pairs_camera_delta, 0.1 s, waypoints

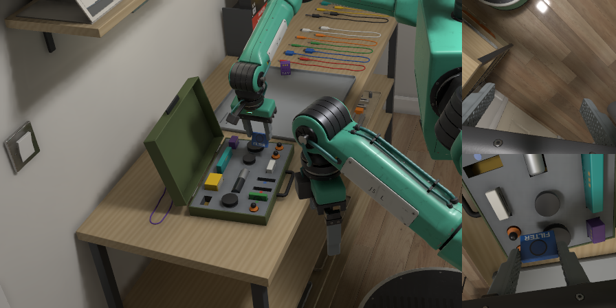R 78 -56 1788, 19 66 73, -91 -16 38, 47. L 162 122 1127, 11 80 58, 14 57 -81, 110. Base. Camera 1118, -10 -80 -59

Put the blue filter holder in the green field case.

R: position x=+2 y=+20 z=-26 rotation rx=+6.5 ry=-0.6 rz=-3.7 grip=-10 | L: position x=+0 y=+0 z=+0 rotation rx=+0.1 ry=+0.5 rz=+0.7 | base forward=+0 left=+0 turn_left=+0.0
